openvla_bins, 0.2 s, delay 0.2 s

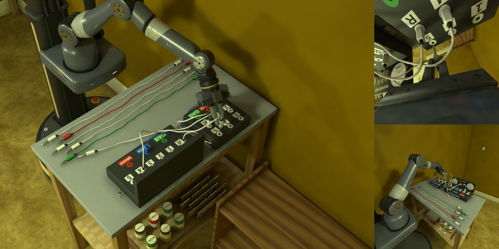R 118 -14 1643, 28 93 25, 88 -35 32, 13. Base. Camera 2144, 2 -66 -75

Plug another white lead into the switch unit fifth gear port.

128 128 128 128 128 128 0 128 128 128
